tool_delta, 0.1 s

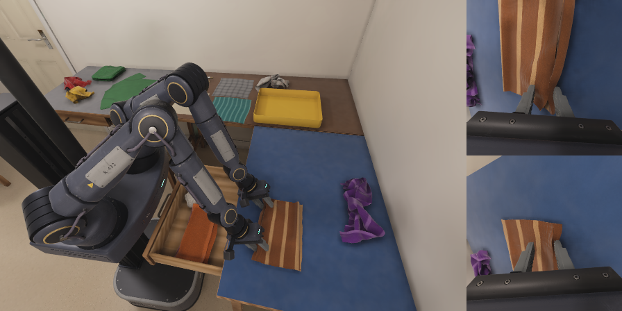R 56 763 295, 51 85 -11, -83 52 19, 35. L 93 764 460, 51 85 -11, -83 52 18, 33. Base. Camera 1589, -3 72 69, 100 5 0

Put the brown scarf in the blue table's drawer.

R499496504500500500501 L501495504500500500500
